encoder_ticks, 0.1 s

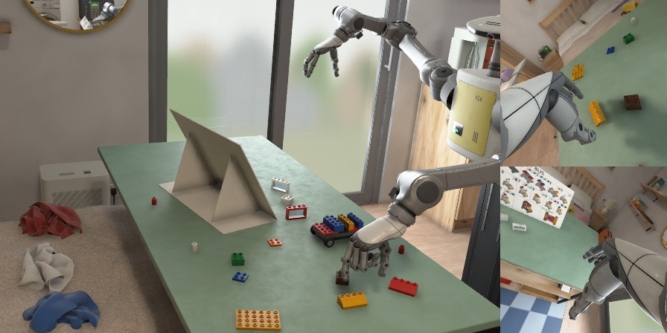R joints 67 110 -48 108 -80 68 -158, 496 -442 334, 0 0 -100, 100 0 0, 104, tips 9 -10 133, 25 112 135, 7 113 135, -11 113 131. L joints 61 73 -68 69 81 -44 21, 744 598 82, 0 -1 -100, -99 -13 0, 50, tips 11 -5 134, 16 -97 136, 7 -47 80, -11 -44 71. Torso joints 640. Base. Camera 1294 1652 749, -23 -91 -34, -97 22 6
2810,3299,1503,3271,1143,2823,248,104,9,-10,133,25,112,135,7,113,135,-11,113,131,2741,2883,1271,2828,2975,1553,2290,50,11,-5,134,16,-97,136,7,-47,80,-11,-44,71,640,0,0,2048

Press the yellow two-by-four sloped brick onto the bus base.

2810,3298,1503,3271,1142,2823,248,104,9,-10,133,25,112,135,7,113,135,-11,113,131,2742,2872,1271,2813,2976,1555,2284,51,11,-6,134,16,-97,135,7,-47,80,-11,-44,71,640,0,0,2048
